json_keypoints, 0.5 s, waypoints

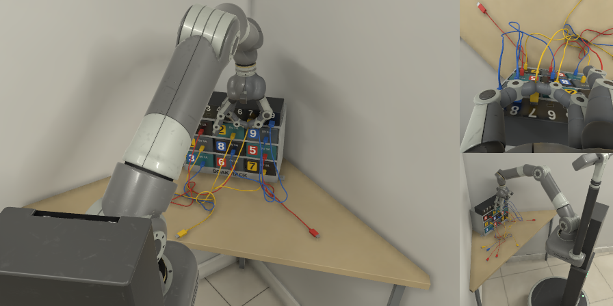R 702 -157 243, -5 -5 -100, 6 100 -6, 0, tips 0 -11 159, 30 95 176, 0 7 162, -30 95 176. Base. Camera -419 -239 955, 80 10 -59, 12 -99 -1
{"arm": {"points": [707.7, -150.3, 362.6, 701.4, -166.8, 243.5, 702.6, -146.9, 242.3], "thumb": [0.0, -11.3, 159.3], "index": [30.3, 95.0, 176.1], "middle": [0.0, 7.0, 161.8], "ring": [-30.3, 95.1, 176.3]}, "base": [0.0, 0.0, 0.000]}

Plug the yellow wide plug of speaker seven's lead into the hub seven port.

{"arm": {"points": [722.7, -150.2, 363.8, 717.8, -167.4, 244.7, 718.4, -146.9, 243.4], "thumb": [0.0, 12.7, 140.3], "index": [30.3, 94.9, 176.2], "middle": [0.0, -28.9, 129.8], "ring": [-30.3, 95.0, 176.3]}, "base": [0.1, 0.0, 0.000]}
